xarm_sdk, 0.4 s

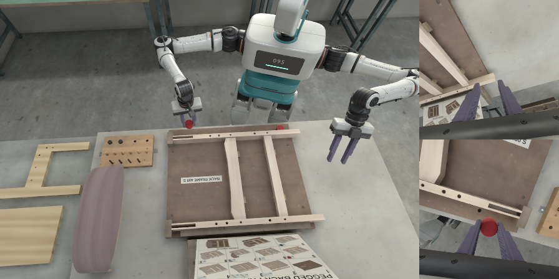R 413 -342 933, 1 0 -100, 47 -88 1, 38. L 484 309 1058, 50 5 -87, -10 99 0, 43. Base. Camera 982 -70 1911, -46 -13 -88, -28 96 0
right.set_servo_cartesian([413.2, -342.0, 932.7, 179.6, -0.2, 28.3])
right.set_gripper_position(254)
left.set_servo_cartesian([484.0, 309.0, 1058.1, -179.8, 30.0, -174.0])
left.set_gripper_position(283)
base.move(0.0, 0.0, 0.0)

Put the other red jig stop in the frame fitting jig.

right.set_servo_cartesian([397.6, -310.0, 881.6, 180.2, -0.1, 19.9])
right.set_gripper_position(0)
left.set_servo_cartesian([483.8, 309.3, 1058.1, -179.8, 30.1, -174.0])
